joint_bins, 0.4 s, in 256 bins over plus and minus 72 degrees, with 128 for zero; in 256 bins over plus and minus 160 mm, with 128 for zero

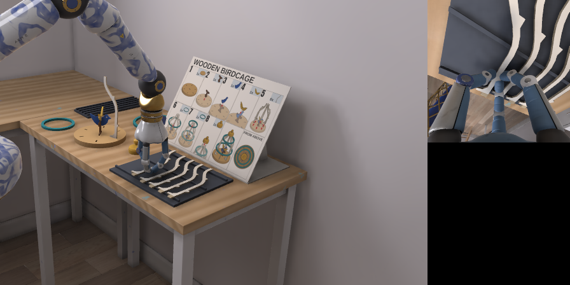R joints 17 51 12 92 -15 39 85, 562 -73 830, 0 0 -100, 13 -99 0, 7, tips 0 -13 146, 7 6 146, -10 7 145. Torso joints 565. Base. Camera -170 -1206 1478, 60 70 -38, 78 -63 6

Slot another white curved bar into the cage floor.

131 124 132 128 126 132 130 0 128 128 128 129 127 129 127 127 128 128 128 128 128
